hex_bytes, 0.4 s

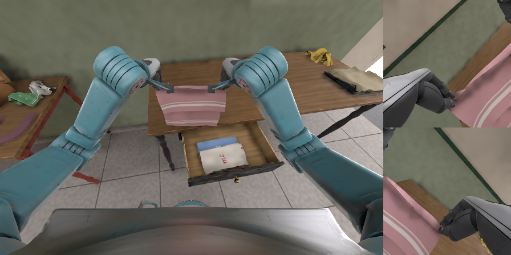R 116 289 392, 0 94 34, 0 -34 94, 0, tips 16 38 124, 21 49 125, 5 49 126. L -118 290 392, 0 94 34, 0 34 -94, 0, tips 14 -37 124, 21 -48 125, 5 -48 124. Base. Head 0 55. Camera 1400, 0 82 57, 100 0 0

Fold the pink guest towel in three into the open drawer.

800800800800800800FFF800800800800800800800800800800800800800800800FFF8008008008008008008008008006CA211943800800
